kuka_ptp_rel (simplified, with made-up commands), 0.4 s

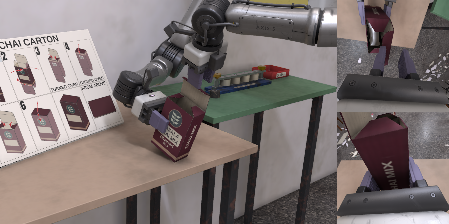R joints 23 15 -33 78 92 -68 99, 495 -13 892, -6 94 -34, 100 7 1, 53. L joints 68 31 -80 99 94 -79 154, 472 58 1021, -26 -35 -90, -96 4 26, 28. Torso joints 440. Base. Camera 1259 744 1277, -67 -67 -31, -72 70 4

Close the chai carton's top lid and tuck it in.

R: PTP_REL {A1 0.06, A2 -0.01, A3 0.01, A4 -0.08, A5 0.02, A6 -0.03, A7 -0.04}
R: GRIP(50.7)
L: PTP_REL {A1 -1.59, A2 -2.02, A3 -2.39, A4 -2.84, A5 -8.53, A6 6.17, A7 0.82}
